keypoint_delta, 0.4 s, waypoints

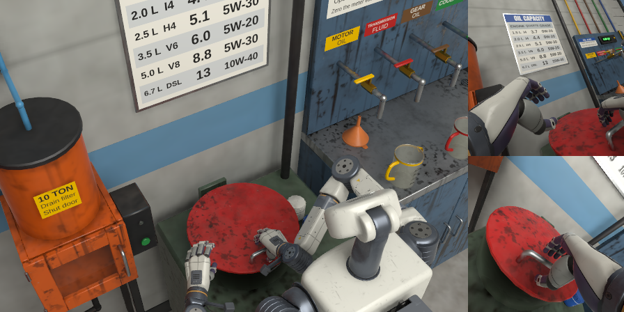R 82 1514 1061, -16 94 30, -48 -34 81, 51, tips 15 14 125, 21 80 125, 4 80 125, -12 80 122, -28 83 109. L -84 1357 931, 25 51 83, 16 82 -55, 47, tips 15 -16 124, 21 -77 126, 4 -78 125, -12 -78 122, -27 -80 109. Camera 2435, -1 71 71, 100 1 0

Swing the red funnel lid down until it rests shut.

R505469502500501496500503496t500500500i500500500m500500500r500500500l500500500 L499500499501504498500496503t500501500i500500499m500500500r500500500l500500500
